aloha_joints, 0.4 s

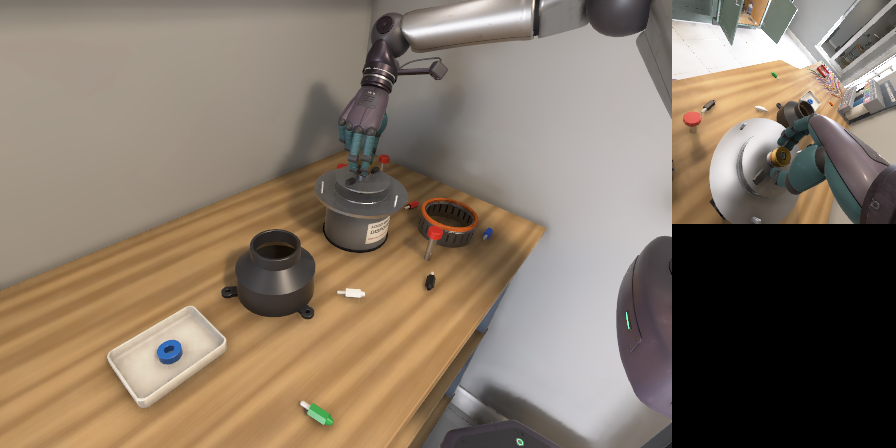R joints 36 60 48 62 -6 79 -103, 605 -37 168, 0 -2 -100, -19 98 -2, 35, tips 15 22 124, 24 72 125, 6 71 125, -10 42 57, -22 41 52. Torso joints 708. Base. Camera 311 545 483, 42 -70 -58, -82 -56 8
[0.633, 1.055, 0.842, 1.080, -0.110, 1.386, -1.791, 0.37, 0.015, 0.022, 0.124, 0.024, 0.072, 0.125, 0.006, 0.071, 0.125, -0.010, 0.042, 0.057, -0.022, 0.041, 0.052, 0.708, 0.000, 0.000, 0.000]

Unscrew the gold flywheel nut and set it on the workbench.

[0.737, 0.743, 0.706, 1.583, 0.125, 0.580, -1.119, 0.40, 0.015, 0.019, 0.124, 0.023, 0.074, 0.125, 0.007, 0.073, 0.125, -0.010, 0.041, 0.064, -0.022, 0.040, 0.058, 0.708, 0.000, 0.000, 0.000]
